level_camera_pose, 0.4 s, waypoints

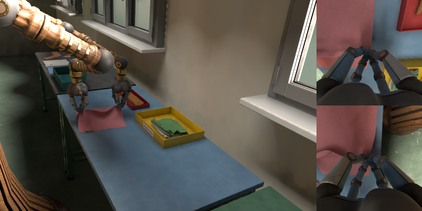R -457 716 1515, 0 100 1, -94 0 35, 5, tips 0 -15 179, 8 -3 180, 0 9 180, -11 1 180. L -208 719 1630, -1 100 0, 35 0 94, 1, tips 0 9 181, 13 2 178, 1 -11 181, -9 -1 183. Base. Camera 808, 2 40 92, 100 -6 0
R386679629500600501406500535005t500500500i500500500m500500500r500500500 L448680658499600500535500594001t500500500i500500500m500500500r500500500 B500500500

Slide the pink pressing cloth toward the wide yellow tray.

R385648623501600500405501530000t500508496i486503492m500486491r515499493 L447648655499600500530500595000t500489494i490498494m499516490r518501490
